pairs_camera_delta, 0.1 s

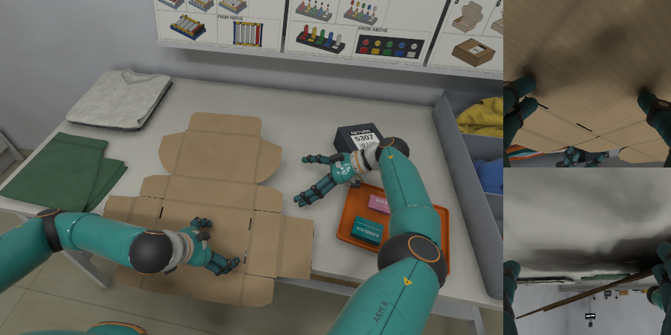R 146 32 801, -76 29 59, -21 75 -63, 126, tips 0 -75 145, 12 74 146, -12 74 147. L -79 185 702, 40 17 90, -55 -74 39, 98, tips 0 59 145, 12 -56 146, -12 -57 147. Base. Camera 1477, -1 -65 -76

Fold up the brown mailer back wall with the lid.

R: position x=-16 y=+1 z=+8 rotation rx=+0.0 ry=+0.0 rz=+0.6 thumb thumb_x=+0 thumb_y=+0 thumb_z=+0 index index_x=+0 index_y=+0 index_z=+0 middle middle_x=+0 middle_y=+0 middle_z=+0 | L: position x=-2 y=+5 z=+7 rotation rx=+3.6 ry=-5.2 rz=+1.8 grip=-1 thumb thumb_x=+0 thumb_y=+0 thumb_z=+0 index index_x=+0 index_y=+0 index_z=+0 middle middle_x=+0 middle_y=+0 middle_z=+1 | base forward=+0 left=+0 turn_left=+0.0
